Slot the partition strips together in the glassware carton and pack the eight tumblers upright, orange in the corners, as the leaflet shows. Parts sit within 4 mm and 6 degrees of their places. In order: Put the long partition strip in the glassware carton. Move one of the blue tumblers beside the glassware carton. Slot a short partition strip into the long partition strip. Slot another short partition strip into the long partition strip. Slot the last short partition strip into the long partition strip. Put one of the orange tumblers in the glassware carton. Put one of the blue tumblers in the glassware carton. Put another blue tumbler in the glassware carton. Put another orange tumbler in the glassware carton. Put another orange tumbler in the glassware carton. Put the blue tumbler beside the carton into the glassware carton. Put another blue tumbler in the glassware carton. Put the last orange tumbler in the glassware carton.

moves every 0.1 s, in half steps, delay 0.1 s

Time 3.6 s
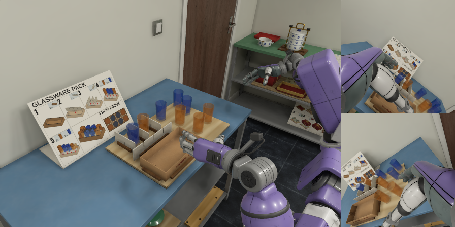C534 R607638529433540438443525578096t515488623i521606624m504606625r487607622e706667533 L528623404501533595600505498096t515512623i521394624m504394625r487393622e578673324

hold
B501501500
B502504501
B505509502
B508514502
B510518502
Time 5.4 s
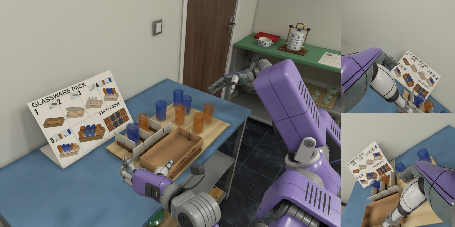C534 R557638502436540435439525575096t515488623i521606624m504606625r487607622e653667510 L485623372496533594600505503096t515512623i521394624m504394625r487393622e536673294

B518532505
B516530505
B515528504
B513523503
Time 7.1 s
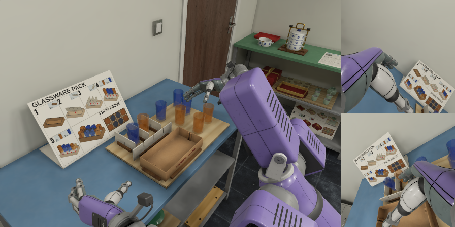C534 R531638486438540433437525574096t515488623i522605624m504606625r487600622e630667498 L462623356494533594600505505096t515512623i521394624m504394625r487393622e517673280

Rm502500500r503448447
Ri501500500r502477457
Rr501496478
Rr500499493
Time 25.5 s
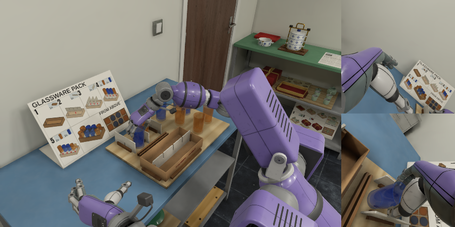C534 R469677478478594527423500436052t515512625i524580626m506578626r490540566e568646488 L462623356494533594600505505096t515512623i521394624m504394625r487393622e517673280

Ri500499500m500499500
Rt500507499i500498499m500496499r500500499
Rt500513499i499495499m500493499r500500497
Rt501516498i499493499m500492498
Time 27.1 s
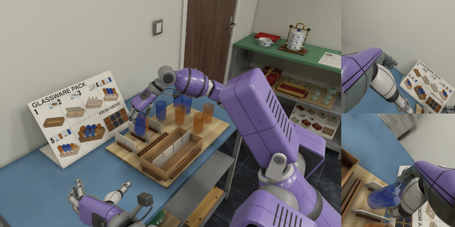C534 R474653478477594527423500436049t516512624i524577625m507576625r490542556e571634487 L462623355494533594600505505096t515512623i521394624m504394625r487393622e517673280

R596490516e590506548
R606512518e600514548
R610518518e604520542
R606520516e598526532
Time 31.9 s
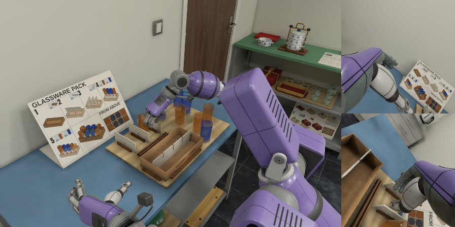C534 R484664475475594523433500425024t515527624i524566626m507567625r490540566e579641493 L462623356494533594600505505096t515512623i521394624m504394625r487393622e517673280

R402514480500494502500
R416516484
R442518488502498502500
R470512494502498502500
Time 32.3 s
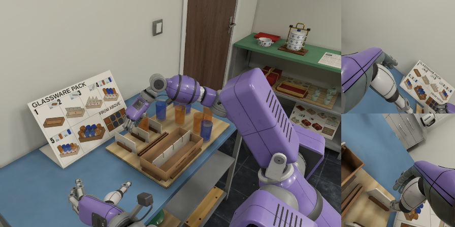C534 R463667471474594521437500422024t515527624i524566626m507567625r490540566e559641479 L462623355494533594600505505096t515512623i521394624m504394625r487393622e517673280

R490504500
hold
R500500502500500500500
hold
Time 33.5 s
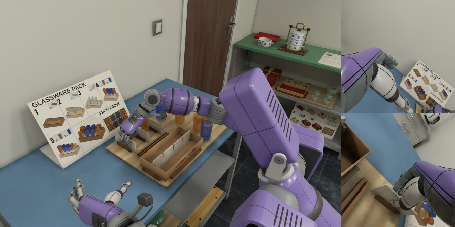C534 R459685470473594522438500422008t515534625i524556626m507559626r490540566e557650479 L462623356494533594600505505096t515512623i521394624m504394625r487393622e517673280

Rt500505500m500494499
Rt500501500m500496500
Rt500505498i499496498m499499499r500500499
Rt501510496i498494497m499498498r500500497
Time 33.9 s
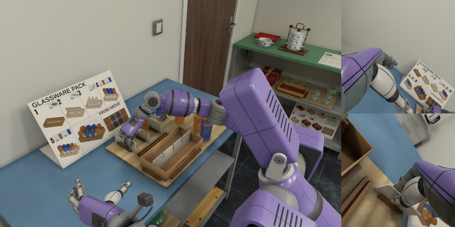C534 R459686470473594521438500422002t515536625i524552626m507553626r490540566e557651479 L462623355494533594600505505096t515512623i521394624m504394625r487393622e517673280

Rt501513495i498493497m499497497
Rr500500497
Ri498492497m500496498r500500497
R500498500t501510497
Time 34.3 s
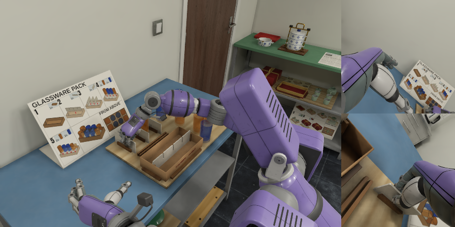C534 R459686470473594521438500422000t515538624i524553626m506553624r490540563e557651479 L462623356494533594600505505096t515512623i521394624m504394625r487393622e517673280

R500482500r500500497
R504462498
R524442488498500502500r500501497
R546430474e544466534
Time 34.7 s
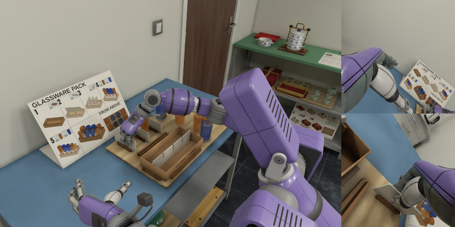C534 R460681470473594521438500422000t515538624i524552626m506553625r490540559e559648480 L462623355494533594600505505096t515512623i521394624m504394625r487393622e517673280

R568440462498500502500e558468544
R584458452496500502500t502511496r500501498e568478548
R594470446
R596478444496500500500
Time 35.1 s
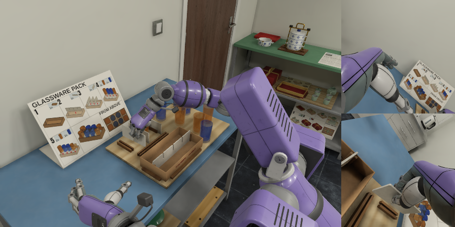C534 R475669461471594520438497422000t515538624i524552626m506553625r490542557e573642490 L462623356494533594600505505096t515512623i521394624m504394625r487393622e517673281

R596480442r499502499
R594486444496498500500e560492526
R586494448496498500500e558490522
R572504458496500500500
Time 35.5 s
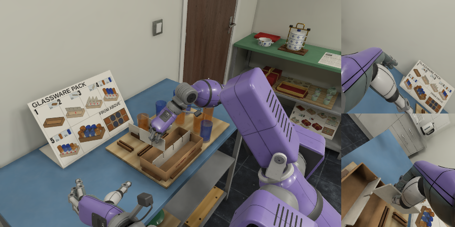C534 R493666450470593518438495422000t515538624i524552626m506553625r489543555e583641495 L462623356494533594600505505096t515512623i521394624m504394625r487393622e517673280

R542514474
R514520490
hold
R500504500
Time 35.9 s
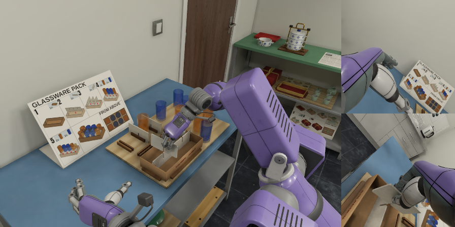C534 R503668444469594517438494422000t515538624i524552626m506553625r489544555e590641497 L462623356494533594600505505096t515512623i521394624m504394625r487393622e517673280

hold
hold
R496504500500506498500
R494506500502512498500
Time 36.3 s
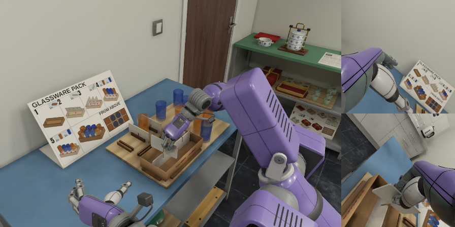C534 R503669444470594517437494422000t515538624i524552626m506553625r489544555e590642497 L462623356494533594600505505096t515512623i521394624m504394625r487393622e517673280

R496510500
R498516498
R500524500
R500526500
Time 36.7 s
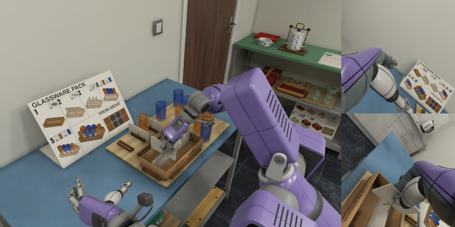C534 R502672444471594519434495425000t515538624i524552626m506553625r489544555e589642497 L462623356494533594600505505096t515512623i521394624m504394625r487393622e517673280

R500518502
hold
hold
hold
R500516498
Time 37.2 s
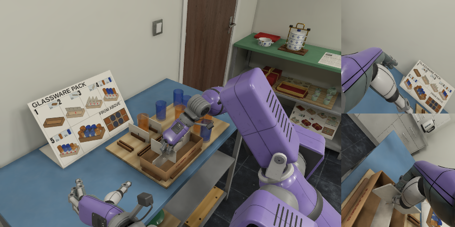C534 R502675444471594519434495425000t515538624i524552626m506553625r489544555e589644497 L462623356494533594600505505096t515512623i521394624m504394625r487393622e517673280

R500534498
R500542500
R500540502e504512502
R500532500500500498500
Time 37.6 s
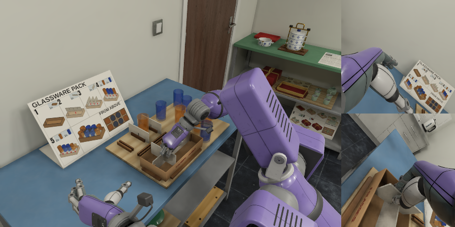C534 R502682444471594519434495425000t515538624i524552626m506553625r489544555e589647498 L462623356494533594600505505096t515512623i521394624m504394625r487393622e517673280

R500520500
R500512498
hold
R500500500
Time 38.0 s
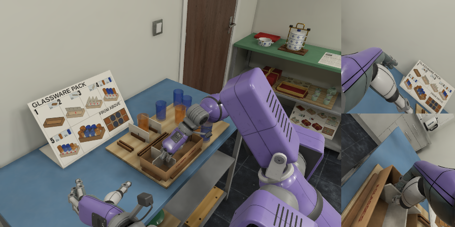C534 R502686444472594519434496425000t515538624i524552626m506553625r489544555e589648498 L462623356494533594600505505096t515512623i521394624m504394625r487393622e517673280

hold
Rt502508498i498494498m500497499
Rt501503499i499498499m500499499
R500498500t500499500i500501500m500501500
Rt500499500
Rt500498500i500502500m500502500
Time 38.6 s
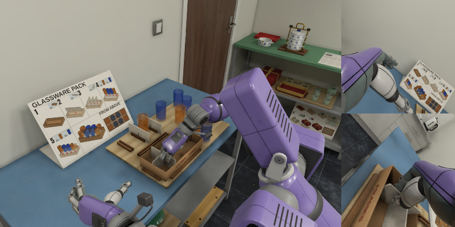C534 R502685444472594519434496425002t515537624i524553626m506554625r489544555e589648498 L462623356494533594600505505096t515512623i521394624m504394625r487393622e517673280

Rt500498500i500502500m500503500
Rt500494500i500507500m500506500r500499502
Rt500492500i500511500m500509500r501498506
Rt500495500r501497506
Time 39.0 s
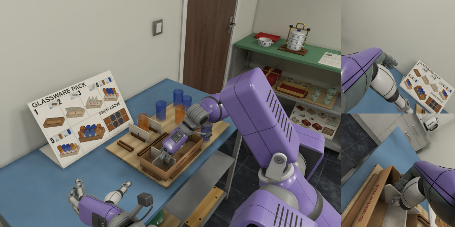C534 R502685444472594519434496425010t515533624i524557626m506559625r489543556e589648498 L462623356494533594600505505096t515512623i521394624m504394625r487393622e517673280

Rt500497500r501498507
R500490500i500503500m500503501r500499505
R500464500t500498500
R492444512r500500502
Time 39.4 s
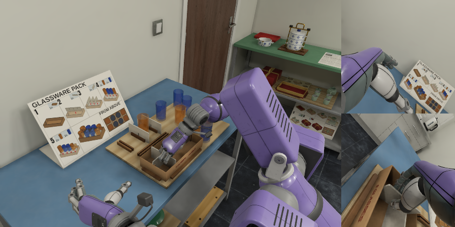C534 R502683444472594519434496425022t515528624i524565626m506566625r490540564e589646498 L462623356494533594600505505096t515512623i521394624m504394625r487393622e517673280

R472442540502498500500r500500501
R452450568502496498500
R440462584502496498500e474490490
R438474588e470492488
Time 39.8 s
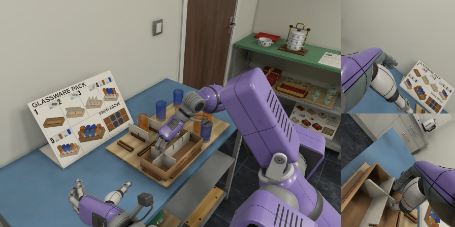C534 R497673452472594520435497424024t515527624i524566626m506566626r490540566e587644497 L462623355494533594600505505096t515512623i521394624m504394625r487393622e517673280

R438480590504498500500e462492484
R438484590504496500500
R436490590
R440496584504498500500
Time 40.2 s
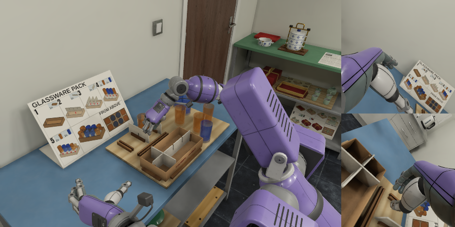C534 R482668474473594520437498422024t515527624i524566626m506566626r490540566e576643492 L462623356494533594600505505096t515512623i521394624m504394625r487393622e517673281

R452502570504498500500
R470508544
R486506522
hold
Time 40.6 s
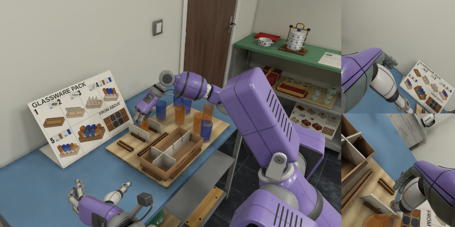C534 R473668487473594520438499421024t515527624i524566626m506566626r490540566e567643487 L462623356494533594600505505096t515512623i521394624m504394625r487393622e517673280

hold
hold
R500528500t500504500i500495500m500495500
R500558502t500505500i500494500m500494500
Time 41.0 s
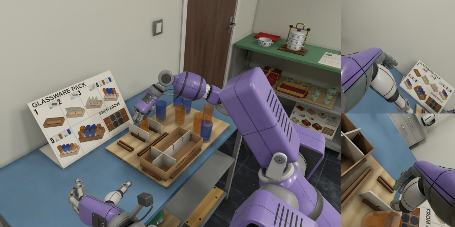C534 R473669487473594521438500422024t515527624i524566626m506566626r490540566e568644487 L462623355494533594600505505096t515512623i521394624m504394625r487393622e517673281

R502570502i500494500m500494500e510532512
R502568502t500504500i500494499m500494499e514526512
R502552502500500500500t500504500i500494499m500494499
R502534500t500504500i500494500m500495500
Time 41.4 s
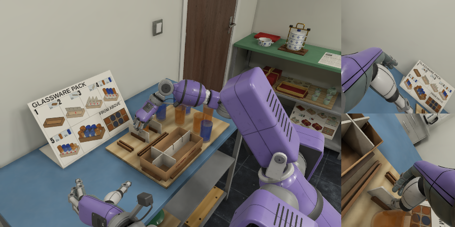C534 R473683487473594521438500422010t515533624i524558625m506558625r490540566e570650489 L462623356494533594600505505096t515512623i521394624m504394625r487393622e517673280

R500516500t500504500m500496500
Rt500504500i500496500m500495500
Rt500504500i500496500
Rt500502499i499498499m500500499
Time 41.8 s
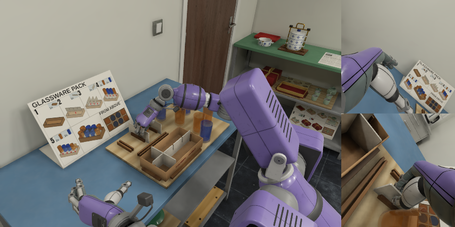C534 R473686487473594521438500422002t515536624i524554626m506554625r490540566e570651490 L462623356494533594600505505096t515512623i521394624m504394625r487393622e517673280

Rt501506498i499497499m499499499r500500499
Rt501511496i498496498m499497498r500500497
Ri499495498m499495498
Rt501511497i499494498m500494498r500500497
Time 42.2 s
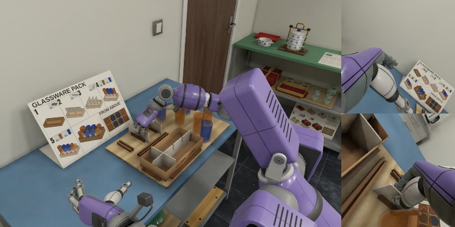C534 R473686487473594521438500422000t515538624i523553626m506553625r490540564e570651490 L462623356494533594600505505096t515512623i521394624m504394625r487393622e517673280

R500496500r500500497
R500482500
R504462498r500500497
R520444486498500500500
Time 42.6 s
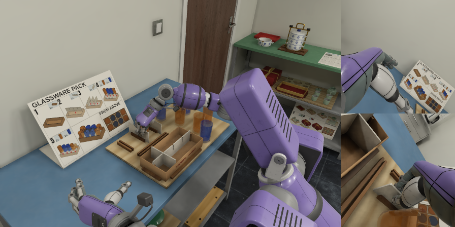C534 R473685487473594521438500421000t515538624i524552626m506553625r490540561e570651489 L462623356494533594600505505096t515512623i521394624m504394625r487393622e517673280

R542432472498500502500m499495497r500501497
R564440454498500502500
R576456444496500502500e574482532
R584468438r500501498e578486530
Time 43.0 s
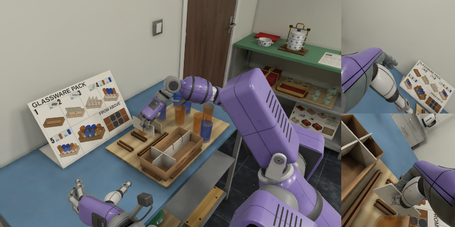C534 R481672481472594521438499422000t515538624i524552626m506553625r490541558e578646493 L462623356494533594600505505096t515512623i521394624m504394625r487393622e517673280

R588476436496500500500e574488524
R588482434496500500500
R588482434496500502500
R580496442
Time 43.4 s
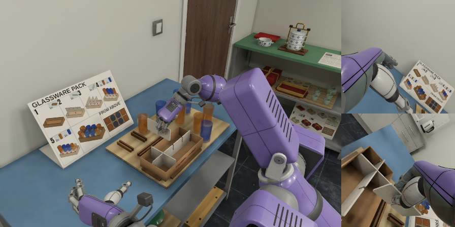C534 R502666466470594519438496422000t515538624i524552626m506553625r490542556e597643500 L462623355494533594600505505096t515512623i521394624m504394625r487393622e517673280

R566504452496498500500
R536514472
R512518490
R500512498
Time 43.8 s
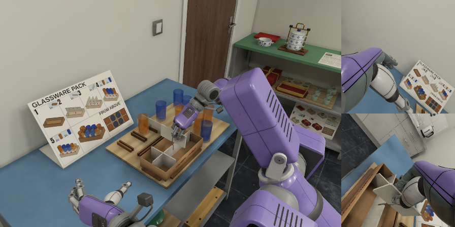C534 R513667457469594517438494422000t515538624i524552626m506553625r490542556e604645501 L462623355494533594600505505096t515512623i521394624m504394625r487393622e517673280

R500506500
hold
hold
R498504498502502498500
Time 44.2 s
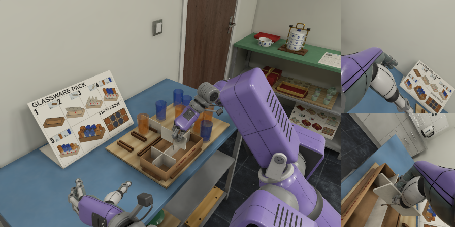C534 R513668457470594517438494422000t515538624i524552626m506553625r490542556e604645501 L462623356494533594600505505096t515512623i521394624m504394625r487393622e517673280

R496508498
R498514498502500498500
R500518500e502498500
R500524500
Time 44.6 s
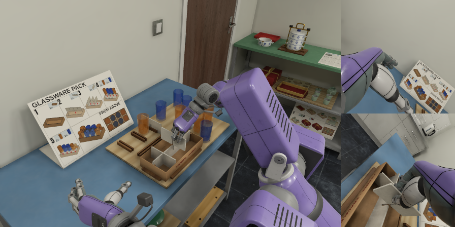C534 R513671457471594518438496422000t515538624i524552626m506553625r490542556e603645501 L462623356494533594600505505096t515512623i521394624m504394625r487393622e517673280

R500524500
R500518500
hold
hold
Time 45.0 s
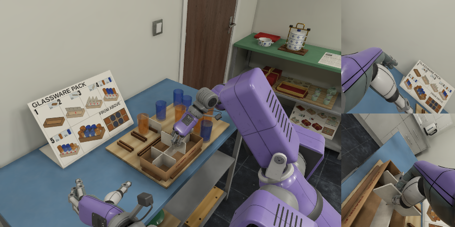C534 R513675457471594518438496422000t515538624i524552626m506553625r490542556e604646501 L462623356494533594600505505096t515512623i521394624m504394625r487393622e517673280

hold
R500516500
R500532500
R500542500
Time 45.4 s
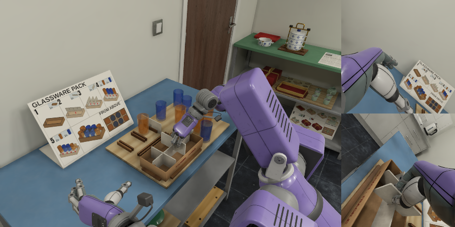C534 R513678457471594518438496422000t515538624i524552626m506553625r490542556e604648501 L462623355494533594600505505096t515512623i521394624m504394625r487393622e517673280

R500540500502500502500i498494497r500501500
R500532500
R500522500
hold
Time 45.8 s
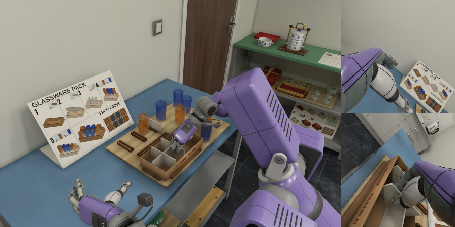C534 R513685457470594519438496422000t515538624i524552625m506553625r490543556e605650501 L462623356494533594600505505096t515512623i521394624m504394625r487393622e517673280

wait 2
Rt500505498i499497499m500498499
R500498500t500499500i500499500m500499500
Ri500501500m500501500
Rt500499500i500502500m500502500
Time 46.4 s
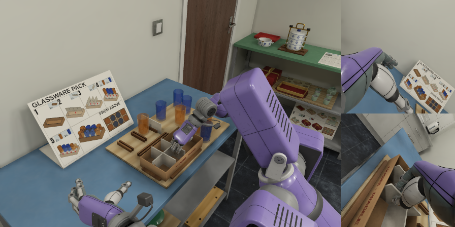C534 R513685457470594519438496422002t514536625i524553625m506553625r490543556e605651501 L462623356494533594600505505096t515512623i521394624m504394625r487393622e517673280

Rt500499500i500503500m500503500
Rt500497500i500503500m500503500
Rt500492500i500510500m500509500r500498504
Ri500510500m500509500r500499505
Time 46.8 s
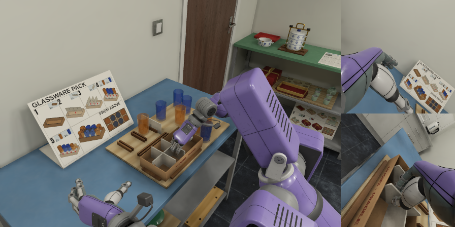C534 R513685457470594519438496422007t514534624i524556625m506556625r490543556e605651501 L462623356494533594600505505096t515512623i521394624m504394625r487393622e517673280

Rt501495500r500499505
R500488500t501500500i500502500r500499506
R500464500t500499500i500502500m500502500
R492444514502500500500t500499500r500499504
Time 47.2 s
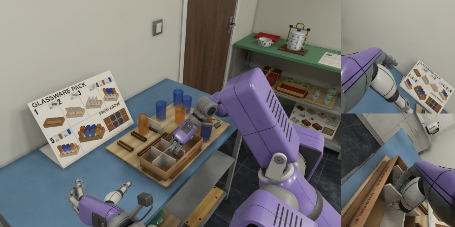C534 R513682457470594519438496422021t515529624i524565625m506565625r490541564e605650501 L462623356494533594600505505096t515512623i521394624m504394625r487393622e517673280

R478442544504500502500e492476498
R462450570506500504500e484478496
R454464584
R452476594504500502500
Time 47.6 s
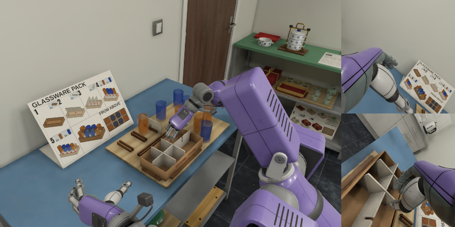C534 R506671470469593521438497422023t515528624i524566625m506566625r490540566e601646500 L462623355494533594600505505096t515512623i521394624m504394625r487393622e517673281

R450482598506500504500
R450484594508500504500
R450488592508500504500e456492490
R454496586e456492488
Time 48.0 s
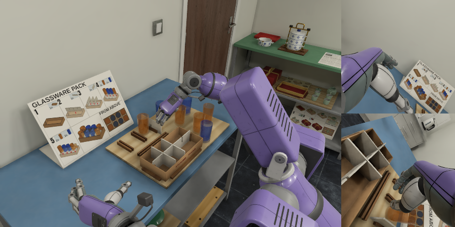C534 R496668489467591524438499421023t515528624i524566625m506566625r490540566e595646499 L462623356493533594600505505096t515512623i521394624m504394625r487393622e517673281

R464502570504500502500
R476506546504500502500
R488506522
hold
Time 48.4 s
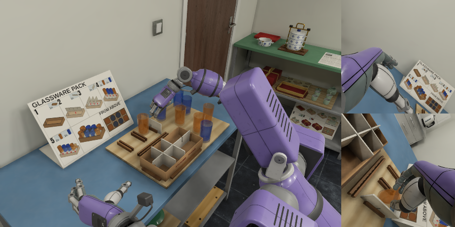C534 R489668502466590526439500421023t515528624i524566625m506566625r490540566e586645497 L462623356494533594600505505096t515512623i521394624m504394625r487393622e517673281

hold
hold
R502530500t500506500i500495500m501495500
R502558502
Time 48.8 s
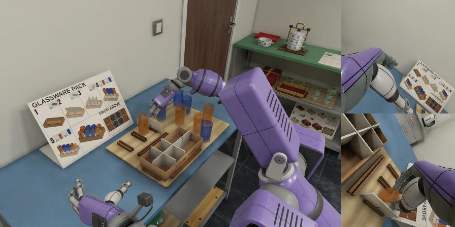C534 R490670502466590527438500421022t515528624i524565625m506565625r490540566e587647497 L462623355494533594600505505096t515512623i521394624m504394625r487393622e517673281

R502570502500502500500i500495500m500495500
R502566502t500505500i500495500m500495500
R502554502t500504500i500495500m500495500e512518504
R500536502t500504500i500495500m500495500
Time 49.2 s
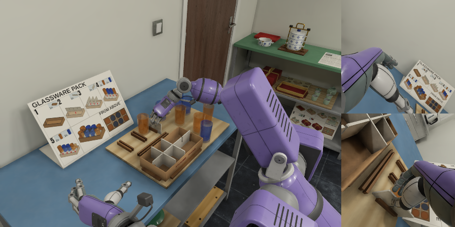C534 R490684503466590527438500422008t515535625i524559626m507558626r490540566e590653498 L462623356494533594600505505096t515512623i521394624m504394625r487393622e517673280

R500516500t500505500i500494500m500494500
Rt500505500i500495500m500494500
Rt500502500i500496500m500497500
Rt501505498i499499499m499498498
